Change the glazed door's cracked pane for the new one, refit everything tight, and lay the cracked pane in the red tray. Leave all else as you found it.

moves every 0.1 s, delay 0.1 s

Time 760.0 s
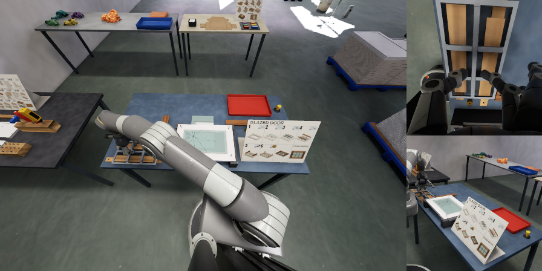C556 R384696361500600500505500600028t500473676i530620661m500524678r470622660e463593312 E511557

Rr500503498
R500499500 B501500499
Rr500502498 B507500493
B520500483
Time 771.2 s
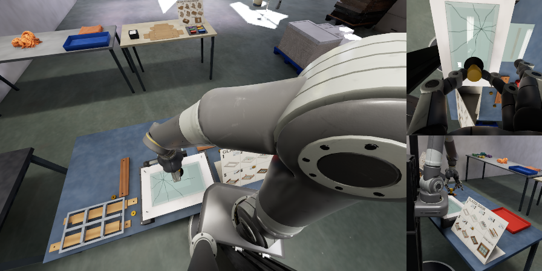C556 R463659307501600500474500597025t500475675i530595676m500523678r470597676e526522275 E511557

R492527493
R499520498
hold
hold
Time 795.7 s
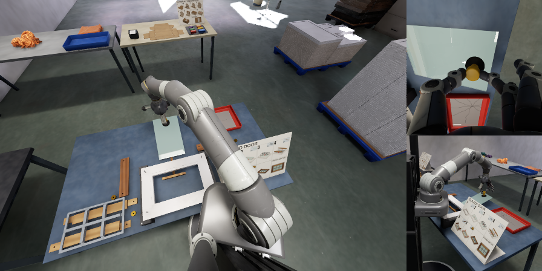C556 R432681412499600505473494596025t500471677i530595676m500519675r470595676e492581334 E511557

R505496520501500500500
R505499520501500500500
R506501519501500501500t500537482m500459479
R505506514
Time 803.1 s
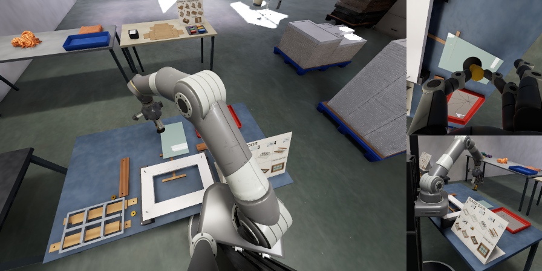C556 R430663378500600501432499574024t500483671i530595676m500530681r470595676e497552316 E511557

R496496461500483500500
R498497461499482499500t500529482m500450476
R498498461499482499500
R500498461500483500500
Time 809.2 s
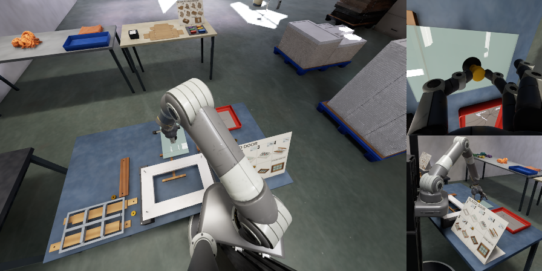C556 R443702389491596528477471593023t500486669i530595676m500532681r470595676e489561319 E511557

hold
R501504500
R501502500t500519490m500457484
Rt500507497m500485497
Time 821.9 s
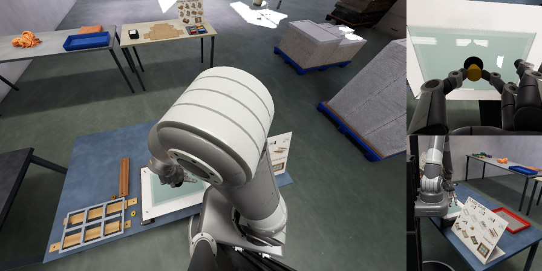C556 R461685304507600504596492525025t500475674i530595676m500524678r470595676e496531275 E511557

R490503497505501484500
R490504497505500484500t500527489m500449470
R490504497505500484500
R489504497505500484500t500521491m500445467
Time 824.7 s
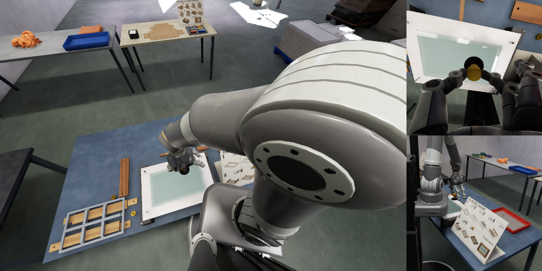C556 R477666321499600500591501542025t500474676i530594676m500523677r470595676e521522274 E511557

R540507544501487500500
R540508544500486500500
R541508544500486499500
R541507544501487499500
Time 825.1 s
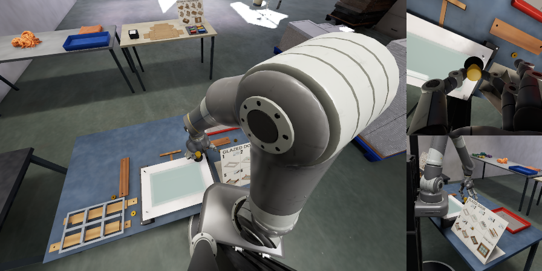C556 R496670340499600499580501560025t500474676i530594676m500522677r470595676e521525285 E511557

R540507544501486500500
R540508544501486500500
R541508544501487500500m500453472e503512531
R541507544501487499500e506513531
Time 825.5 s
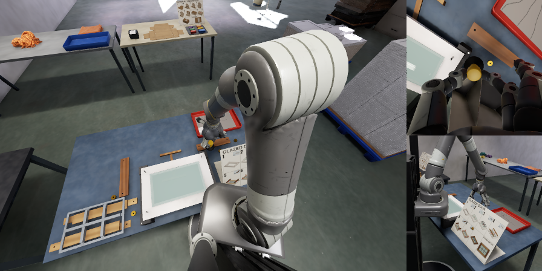C556 R514673360499600499565501576025t500474676i530594676m500522677r470595676e524529299 E511557

R540507543501486499500e511514532
R540508544501486500500
R540508544501487500500
R540507543501487500500
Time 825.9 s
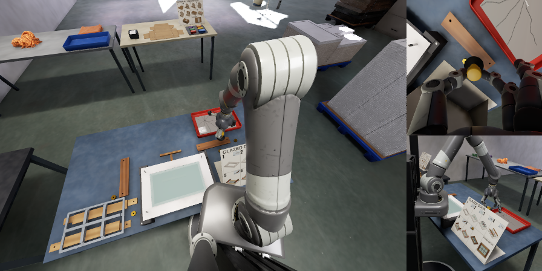C556 R533677379500600499547501588025t500474676i530594676m500523677r470595676e530537314 E511557

R541507544501486500500
R541507544501486500500
R541508544501487500500
R539507544501487500500
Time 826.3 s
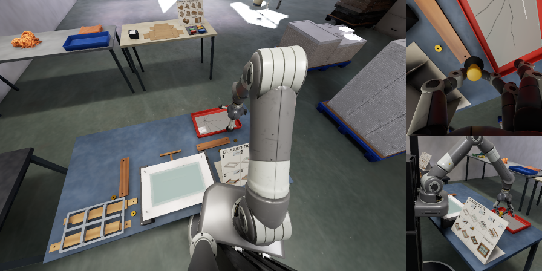C556 R552680399500600499527501596025t500474676i530594676m500523677r470595676e541548327 E511557

R540507544501487500500
R540508544501487500500
R541508544501486500500
R539507542501487500500
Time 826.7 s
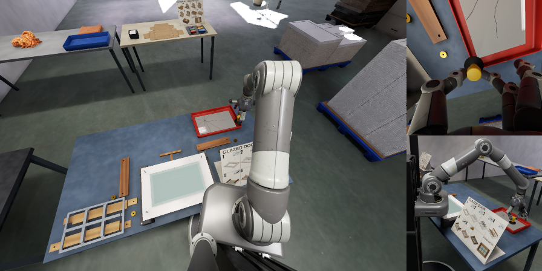C556 R570684418499600499507501600025t500474676i530594676m500523677r470595676e552564339 E511557

R537508540502488499500
R532516535502489499500
R526527530501491500500
R516535519501495500500
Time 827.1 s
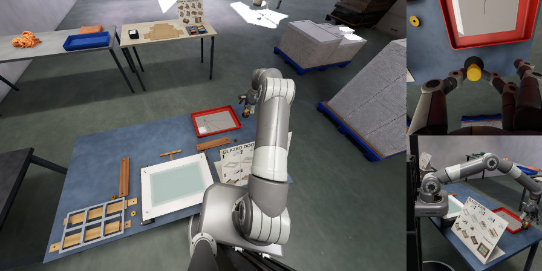C556 R586690435500600499488501599025t500474676i530594676m500523677r470595676e562586348 E511557

R505536507
R499527501
R499517500
R499509500
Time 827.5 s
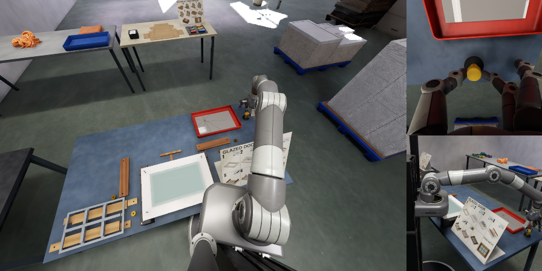C556 R589704438500600499485500599025t500474676i530594676m500523677r470595676e564596351 E511557

hold
hold
hold
Rt500528488m500459479
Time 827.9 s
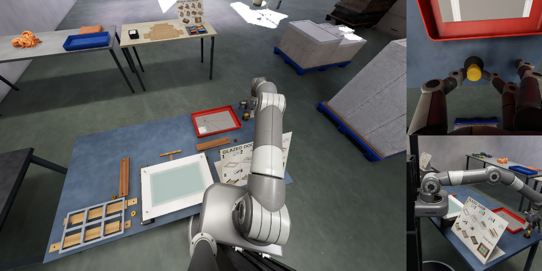C556 R589705438500600500486500599025t500474676i530594676m500523677r470595676e564596351 E511557

Rt500512496m500481493
Rt500499500m500500501
R500499500t500498500m500501500
R500494500t500497500m500502500
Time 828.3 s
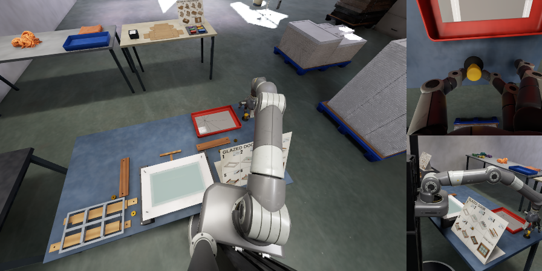C556 R588705438500600500486500599029t500472676i530594676m500525678r470595676e564596351 E511557

R500487500t500497500m500503499
R501479500t500490500i500513494m500510500r500512493
R500475499i500520489r500519490
R500478500t500494500i500519489r500520488
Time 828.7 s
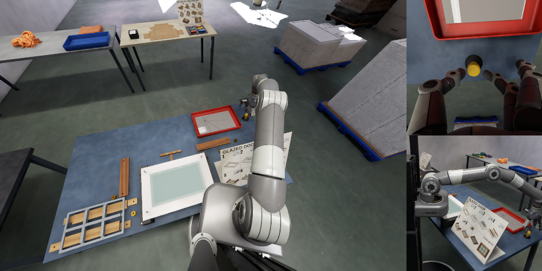C556 R589697438500600501485499599044t500465676i530605671m500532678r470605671e563590349 E511557

R500485500i500515490r500516489
R500493500i500512491r500510491
Ri500508493r500511491
Ri500505495
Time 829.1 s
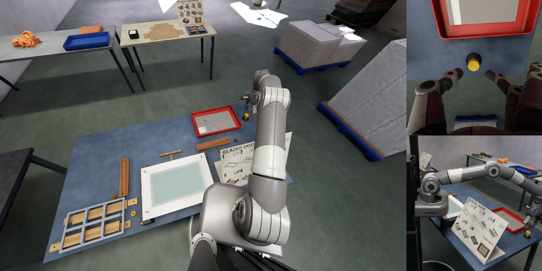C556 R589692438500600500486500599049t500463676i530622660m500535678r470618662e563588349 E511557

Ri500504497
B499500501
B492500507
Ri500502498 B480500519
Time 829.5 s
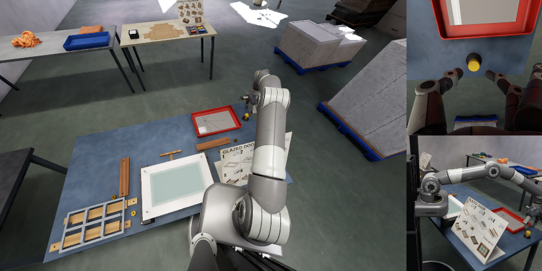C556 R588693437500600500486500599049t500463676i530624657m500535678r470624658e563589348 E511557

R498498498 B466499533
B454498545
R497498499 B446497551
R500499499500499500500 B443497553
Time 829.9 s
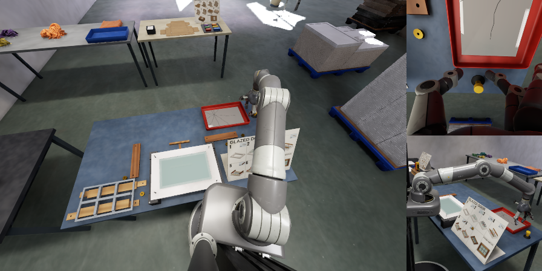C556 R588693438500600500486500599049t500463676i530625656m500535678r470624658e563589349 E511557

B443497552
B447497548
B455498540
B467499529
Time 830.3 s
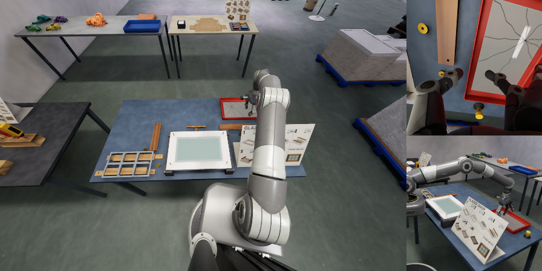C556 R588692438500600500485500599049t500463676i530625656m500535678r470624658e563588350 E511557

R503502501 B480499517
R503502501
hold
hold
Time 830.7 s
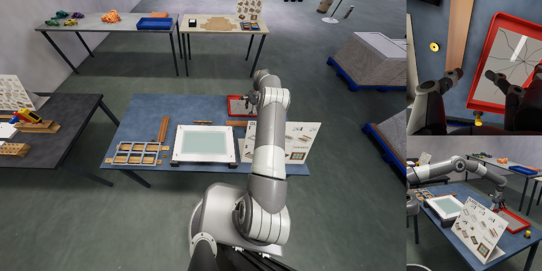C556 R589693438500600500485500599049t500463676i530625656m500535678r470624658e563589349 E511557

hold
hold
hold
hold
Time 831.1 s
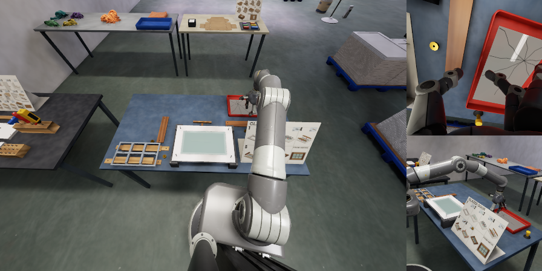C556 R589693438499600500485500599049t500463676i530625656m500535678r470624658e563589349 E511557

hold
R499489499t500503499m500498500r500501499
R495478498t500506499m500496500
R480473492t500506500
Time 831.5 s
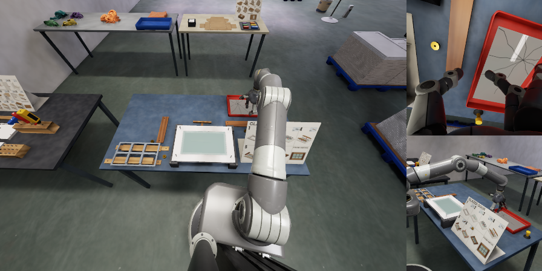C556 R588688437499600500485500599045t500465676i530625656m500533678r470623658e562585348 E511557

R464476485500501500500m500496500
R451485481500502500500t500503499i500499501m500496499r500501499
R446494478t500511497i500494505m500482495r500498501
R445499477499501500500t500503499i500499501m500496499r500501499
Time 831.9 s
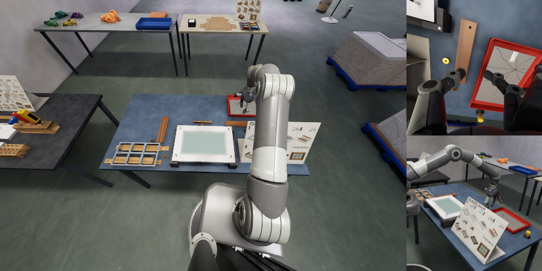C556 R568681430499600501487499599032t500471675i530624658m500526676r470622660e552568342 E511557

R444499477499502500500t500510498i500495504m500488497r500499500
R444499478t500495502i500503498m500508503r500503497
R444499478499501500500r500505496
R445499477499502500500r500509492
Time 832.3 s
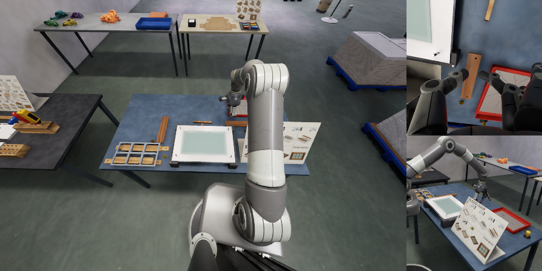C556 R543681420500600500489500599029t500472675i530624658m500525677r470618663e539559337 E511557

R445499477r500508493
R444499477500501500500r500504496
R445499478500502500500
R445499478
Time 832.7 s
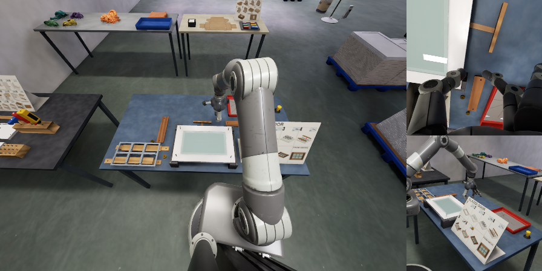C556 R517680410500600501492499600035t500469676i530625657m500528678r470624657e527553331 E511557

R445500477499501500500
R444499477499501500500
R444499477500502501500
R445499478
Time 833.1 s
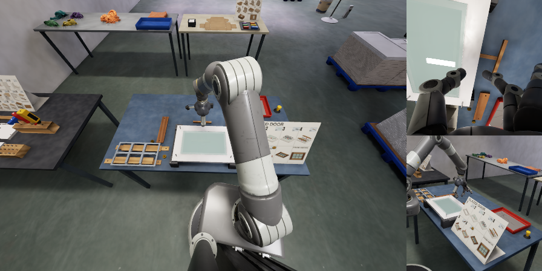C556 R492680400500600500494500600035t500469676i530625657m500528678r470625656e515551325 E511557

R445499478500501500500
R444499477
R444500477500501500500
R445500478500502500500
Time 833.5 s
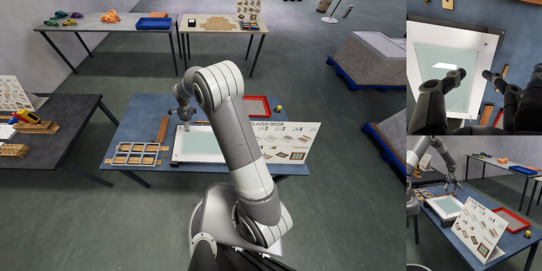C556 R467680391500600501496499600035t500469676i530625657m500528678r470625656e503552320 E511557

R445499477499502500500
R444499477
R445499478500501501500
R445499478500502501500
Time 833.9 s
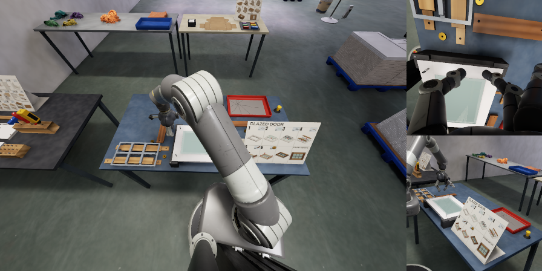C556 R442680381500600500499500600035t500469676i530625657m500528678r470625656e491556316 E511557

R445499477
R445500477501501500500
R445500478501502500500
R445499478
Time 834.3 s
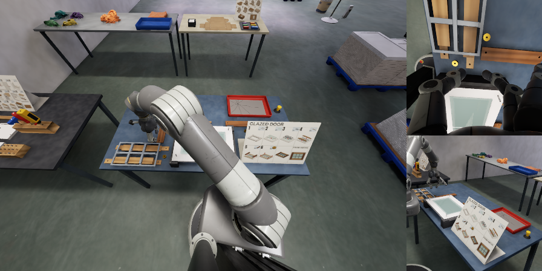C556 R417679372501600500502500600035t500469676i530625657m500528678r470625656e479563311 E511557

R445499478500501501500
R444499477500502501500
R446502478
R457516482
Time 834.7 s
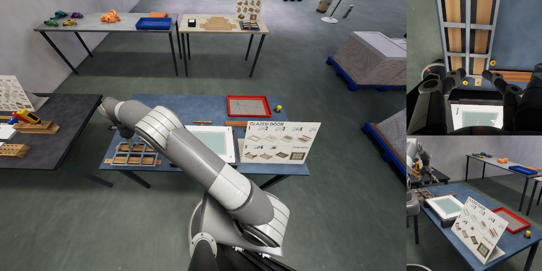C556 R392679362501600500504500600035t500469676i530625657m500528678r470625656e467577307 E511557

R470529488500501501500
R485531495
R496525499500500501500
R501514500
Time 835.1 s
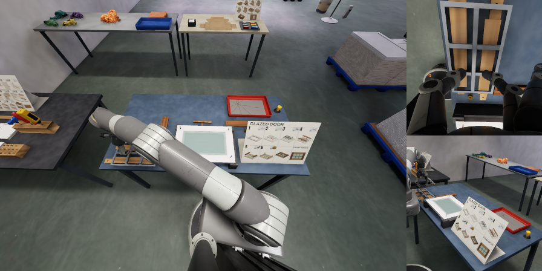C556 R383692358501600500505500600035t500469676i530625657m500528678r470625656e461591307 E511557

hold
hold
hold
R500510500
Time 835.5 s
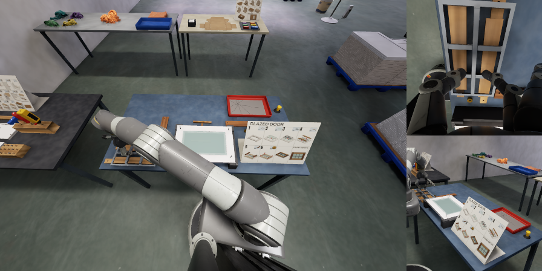C556 R383693359500600500505500600035t500469676i530625657m500528678r470625656e461591307 E511557

R500520500
R500528500
R500528501t500505500m500496500
R501523500t500506500
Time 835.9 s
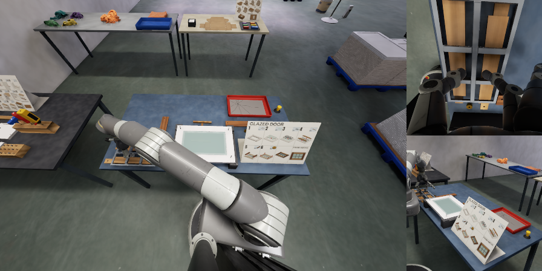C556 R383704359500600500505500600034t500470676i530625657m500527678r470625656e460598308 E511557

R500514500m500496500
R500506500t500506500m500496500
Rt500506500m500496500
Rt500506500m500496500
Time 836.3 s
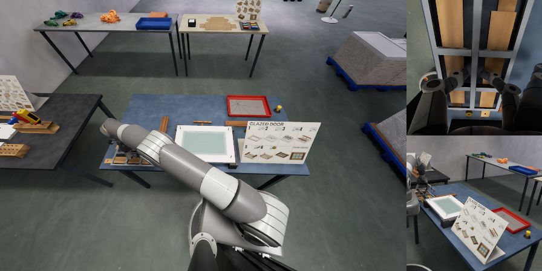C556 R383708359500600500505500600022t500477676i530625657m500522678r470625656e459601308 E511557

Rt500506500m500496500
Rt500505500m500496500
Rt500501500m500496500
Rm500496500
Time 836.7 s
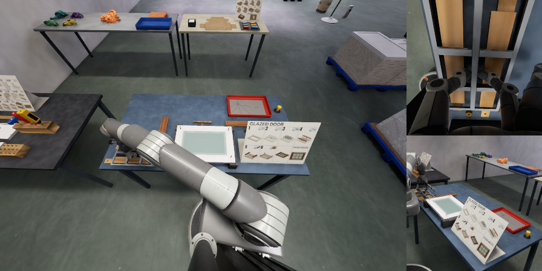C556 R383708359500600500505500600013t500482676i530625657m500518678r470625656e459600308 E511557

R501500500m500495500
Rt500508497i500498501m500491496r500497503
Rt500515494i500495505m500481491r500493506
Rt500521491i500493506m500474487r500493506
Ri500492506r500492506
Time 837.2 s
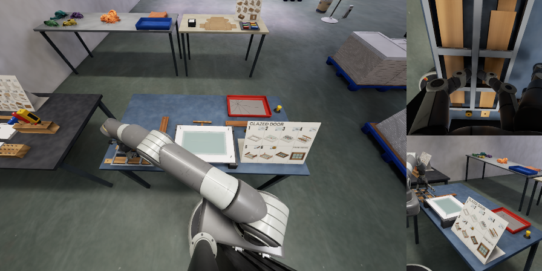C556 R384708359500600500505500600008t500483676i530622660m500515677r470621660e459600308 E511557

R500497500i500492506m500474487r500492506
R500489500i500492506r500492506
R500477500i500492505r500492505
R500462500i500492505r500492505
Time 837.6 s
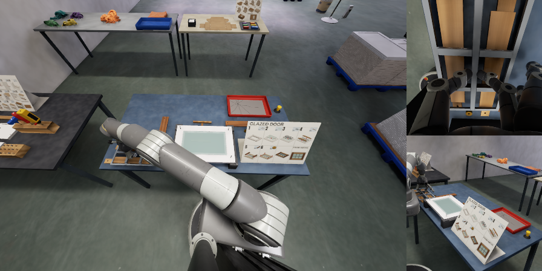C556 R384705359500600500505500600008t500484675i530612667m500515677r470612667e460597308 E511557

R503451500i500492505r500492505
R515450501i500492505r500492505
R530457503i500492504r500492504
R544472506
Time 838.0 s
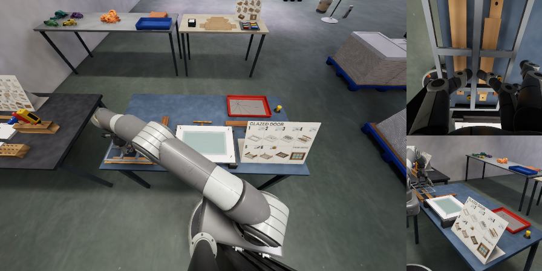C556 R388685359499600500505500600008t500484675i530602673m500515677r470602673e466578306 E511557

R554486507r500496502
R558492507i500496501r500496502
R559492507e528463498
R559493507
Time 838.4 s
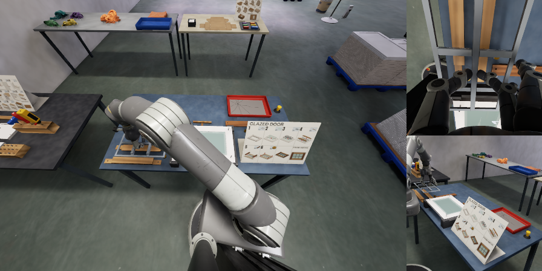C556 R412679362499600500505500600008t500484675i530596676m500515677r470596676e479558305 E511557

R558494507
R558494507
R558493507
R558493507
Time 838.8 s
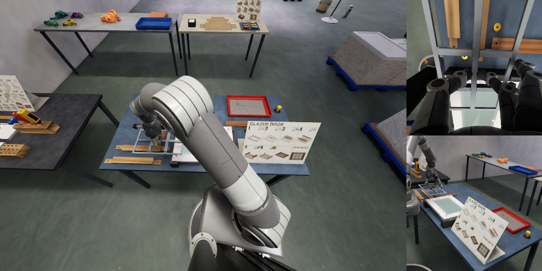C556 R438676364499600500505500600008t500484675i530594676m500515677r470595677e493546305 E511557

R557493507
R557493507
R558493507
R558493507
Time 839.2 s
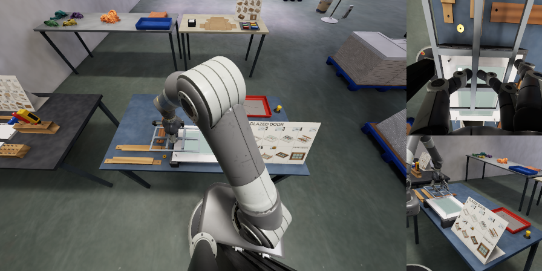C556 R464673367499600500505500600008t500484675i530594676m500515677r470595677e506538304 E511557

R558493507
R558494507
R556497507
R544512506
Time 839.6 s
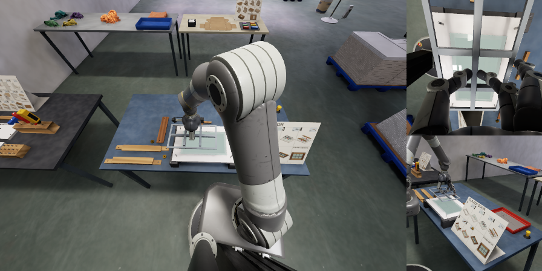C556 R490671370499600500505500600008t500484675i530594676m500515677r470595677e518533303 E511557

R529528504
R513531502
R503524500
R500512499
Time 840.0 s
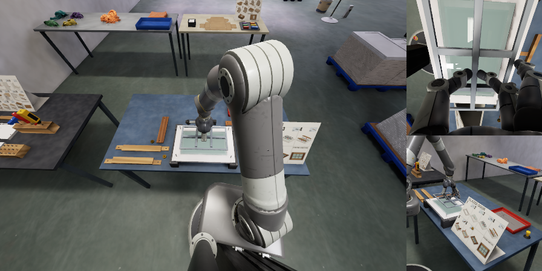C556 R501682371500600499505501600008t500484675i530594676m500515677r470595677e518537310 E511557

R500503500501500500500
hold
hold
R500507499
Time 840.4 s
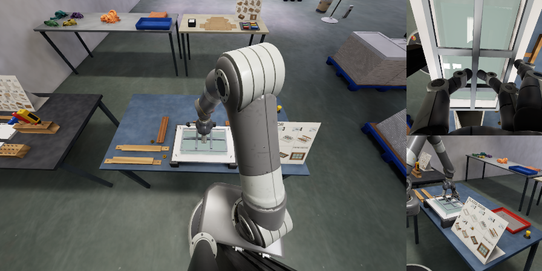C556 R500683371500600500505500600008t500484675i530594676m500515677r470595677e518538311 E511557

R500515499
R500517499
R500516500
R501512500
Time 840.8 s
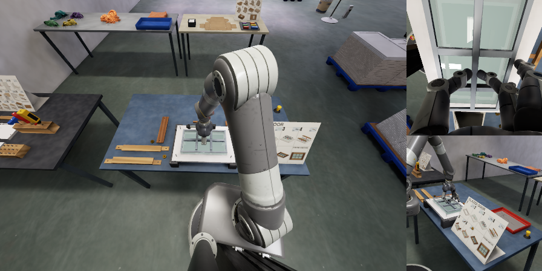C556 R500690371500600500505500600008t500484675i530594676m500515677r470595677e516541315 E511557

R501508500
R500504500
R500501499
hold
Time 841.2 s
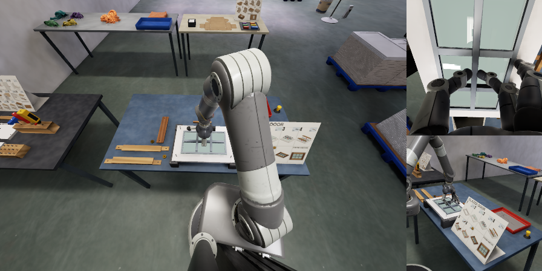C556 R501693371500600500505500600008t500484675i530594676m500515677r470595677e516542317 E511557

hold
Rt500514494m500480491
Rt500505498m500493497
Rt500499500m500501500
R500499500t500498500m500502500
R500493500t500496500m500502500
R500483500t500496500m500503500
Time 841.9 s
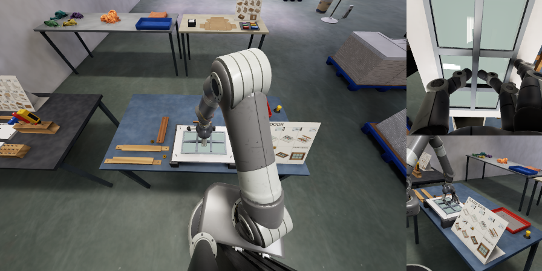C556 R501692371500600500505500600013t500482676i530594676m500518678r470595677e516542316 E511557

R500471500t500492500i500513493m500507500r500515492
R500465500t500493500i500517491m500505500r500519489
R500470500i500522488m500504500r500519489
R500479500i500514491r500516489
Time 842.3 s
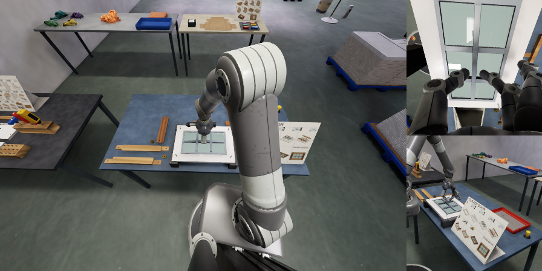C556 R500680371500600501505499600025t500475676i530607669m500523678r470609669e519535307 E511557

R500489500i500512491r500512491
hold
Ri500509492r500504496
Ri500505496r500503497
